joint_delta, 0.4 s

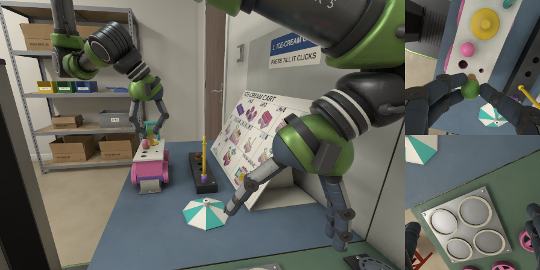R joints 15 47 18 3 -115 5, 552 -342 119, -17 5 -98, 93 -33 -18, 126, tips 0 -75 146, 12 74 147, -12 74 147. L joints -52 -12 114 -36 -83 -116, 339 -2 169, 1 0 -100, 97 22 1, 14, tips 0 16 144, 12 -15 146, -12 -16 146. Torso joints 794. Base. Camera 399 -541 313, 17 94 -29, 99 -17 1

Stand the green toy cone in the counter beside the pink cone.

L483478497493497541486t500495498i500505498m500506498 B500500500
